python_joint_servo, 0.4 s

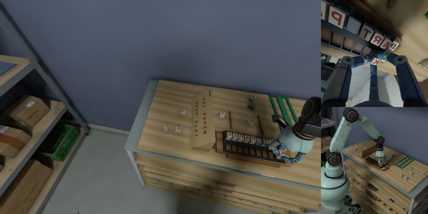R joints 23 15 119 -8 37 75, 359 -193 924, -2 -14 -99, -1 -99 14, 16, tips 0 -13 144, 16 6 146, -17 7 146. Torso joints 248. Base. Camera 48 225 1489, 61 12 -78, 20 -98 0
arm.servo_j([0.394, 0.256, 2.068, -0.136, 0.639, 1.300])
arm.gripper.move(0.016)
arm.move_thumb(0.000, -0.013, 0.144)
arm.move_index(0.016, 0.006, 0.146)
arm.move_middle(-0.017, 0.007, 0.146)
torso.move(0.248)
base.move(0.000, 0.000, 0.000)

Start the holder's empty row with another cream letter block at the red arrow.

arm.servo_j([0.394, 0.271, 2.070, -0.137, 0.622, 1.303])
arm.gripper.move(0.001)
arm.move_thumb(0.000, -0.011, 0.143)
arm.move_index(0.003, 0.004, 0.141)
arm.move_middle(-0.004, 0.005, 0.141)
